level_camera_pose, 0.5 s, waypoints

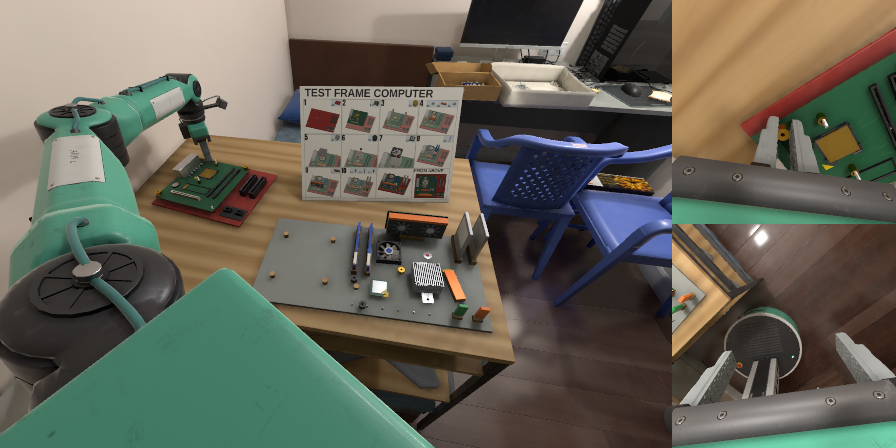R 430 293 65, 0 100 0, 77 0 -64, 110. L -407 532 787, 0 100 0, 47 0 -88, 13. Base. Head 40 47. Camera 576, 0 73 68, 100 0 0
R608573266500600500577500436110 L398633447500600500547500412013 B500500500 E500500

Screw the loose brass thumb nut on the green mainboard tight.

L398633445500600500451499413009
